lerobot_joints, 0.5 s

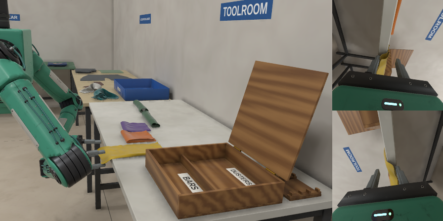R joints 39 34 -115 114 -65 -95 19, 413 -89 851, 99 16 1, 1 -1 -100, 47. L joints 41 25 -116 111 -61 -98 17, 411 30 854, 98 -18 0, 0 0 100, 47. Torso joints 705. Base. Camera 273 -1346 1378, 30 92 -24, 95 -30 4
{"right_j1.pos": 39.1, "right_j2.pos": 33.6, "right_j3.pos": -115.2, "right_j4.pos": 113.9, "right_j5.pos": -64.6, "right_j6.pos": -94.6, "right_j7.pos": 19.0, "right_grip.pos": 43, "left_j1.pos": 40.6, "left_j2.pos": 24.8, "left_j3.pos": -116.3, "left_j4.pos": 111.1, "left_j5.pos": -60.5, "left_j6.pos": -97.8, "left_j7.pos": 17.0, "left_grip.pos": 43, "t1.pos": 704.7, "forward.pos": 0.0, "left.pos": 0.0, "turn_left.pos": 0.0}

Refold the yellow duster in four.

{"right_j1.pos": 39.6, "right_j2.pos": 33.8, "right_j3.pos": -116.1, "right_j4.pos": 116.1, "right_j5.pos": -64.7, "right_j6.pos": -96.0, "right_j7.pos": 17.7, "right_grip.pos": 30, "left_j1.pos": 39.5, "left_j2.pos": 25.5, "left_j3.pos": -115.4, "left_j4.pos": 113.3, "left_j5.pos": -61.6, "left_j6.pos": -97.9, "left_j7.pos": 14.8, "left_grip.pos": 30, "t1.pos": 703.5, "forward.pos": -0.1, "left.pos": 0.0, "turn_left.pos": 0.0}
